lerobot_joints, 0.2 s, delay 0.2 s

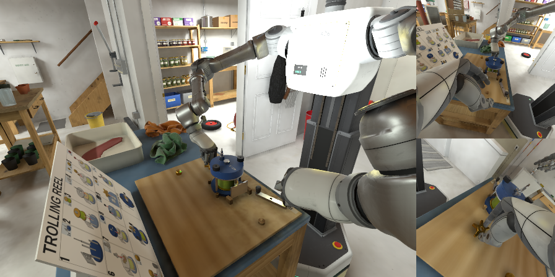R joints 59 46 -79 100 99 -47 -53, 547 -91 38, 0 0 -100, -26 96 0, 7, tips 16 34 134, 16 68 135, 7 47 73, -11 45 63. L joints 64 75 -77 82 149 -73 -44, 539 361 213, -56 -32 -76, -50 87 0, 36, tips 14 -25 134, 26 -76 135, 7 -76 136, -11 -43 71. Torso joints 803. Base. Camera 852 558 498, -39 -82 -43, -89 44 -4
{"right_j1.pos": 58.5, "right_j2.pos": 46.2, "right_j3.pos": -78.8, "right_j4.pos": 100.0, "right_j5.pos": 98.8, "right_j6.pos": -47.4, "right_j7.pos": -53.4, "right_grip.pos": 7, "right_thumb_x.pos": 15.9, "right_thumb_y.pos": 34.3, "right_thumb_z.pos": 133.9, "right_index_x.pos": 16.5, "right_index_y.pos": 67.7, "right_index_z.pos": 135.1, "right_middle_x.pos": 6.8, "right_middle_y.pos": 47.4, "right_middle_z.pos": 72.5, "right_ring_x.pos": -10.9, "right_ring_y.pos": 44.7, "right_ring_z.pos": 63.2, "left_j1.pos": 64.1, "left_j2.pos": 75.5, "left_j3.pos": -76.5, "left_j4.pos": 81.7, "left_j5.pos": 149.1, "left_j6.pos": -73.3, "left_j7.pos": -44.1, "left_grip.pos": 34, "left_thumb_x.pos": 14.3, "left_thumb_y.pos": -24.7, "left_thumb_z.pos": 134.2, "left_index_x.pos": 25.9, "left_index_y.pos": -76.3, "left_index_z.pos": 135.3, "left_middle_x.pos": 7.2, "left_middle_y.pos": -76.5, "left_middle_z.pos": 135.7, "left_ring_x.pos": -10.8, "left_ring_y.pos": -43.3, "left_ring_z.pos": 71.0, "t1.pos": 803.2, "forward.pos": 0.0, "left.pos": 0.0, "turn_left.pos": 0.0}

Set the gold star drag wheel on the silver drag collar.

{"right_j1.pos": 61.5, "right_j2.pos": 49.4, "right_j3.pos": -76.8, "right_j4.pos": 104.9, "right_j5.pos": 100.2, "right_j6.pos": -49.7, "right_j7.pos": -49.7, "right_grip.pos": 0, "right_thumb_x.pos": 16.7, "right_thumb_y.pos": 48.4, "right_thumb_z.pos": 129.5, "right_index_x.pos": 18.3, "right_index_y.pos": 54.5, "right_index_z.pos": 130.9, "right_middle_x.pos": 6.8, "right_middle_y.pos": 47.4, "right_middle_z.pos": 68.6, "right_ring_x.pos": -10.9, "right_ring_y.pos": 45.8, "right_ring_z.pos": 60.2, "left_j1.pos": 64.1, "left_j2.pos": 75.4, "left_j3.pos": -76.5, "left_j4.pos": 81.7, "left_j5.pos": 149.1, "left_j6.pos": -73.3, "left_j7.pos": -44.1, "left_grip.pos": 34, "left_thumb_x.pos": 14.8, "left_thumb_y.pos": -24.6, "left_thumb_z.pos": 134.2, "left_index_x.pos": 25.8, "left_index_y.pos": -76.3, "left_index_z.pos": 135.3, "left_middle_x.pos": 7.3, "left_middle_y.pos": -76.5, "left_middle_z.pos": 135.6, "left_ring_x.pos": -10.8, "left_ring_y.pos": -43.6, "left_ring_z.pos": 70.3, "t1.pos": 803.5, "forward.pos": 0.0, "left.pos": 0.0, "turn_left.pos": 0.0}
